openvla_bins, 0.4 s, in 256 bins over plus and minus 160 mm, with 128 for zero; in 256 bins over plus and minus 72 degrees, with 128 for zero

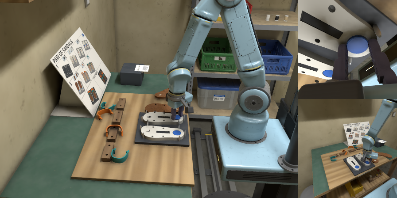R 104 71 1175, -3 86 51, 76 -31 57, 30. Camera 718, 2 -86 -52

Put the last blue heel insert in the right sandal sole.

128 128 128 128 128 128 160
